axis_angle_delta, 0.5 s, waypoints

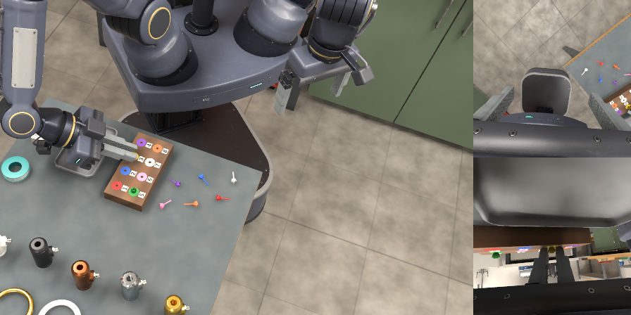R 315 -320 40, 31 79 -53, -93 37 2, 11. L 445 -24 233, 0 0 -100, 0 -100 0, 110. Camera 926 -520 972, -46 35 -82, 44 89 13

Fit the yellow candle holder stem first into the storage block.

right position: 0.0 0.0 0.6; rotation: -0.03 0.99 0.14 0.1; gripper: 2.2
left position: 0.0 0.0 0.0; rotation: -0.70 -0.71 -0.06 0.1
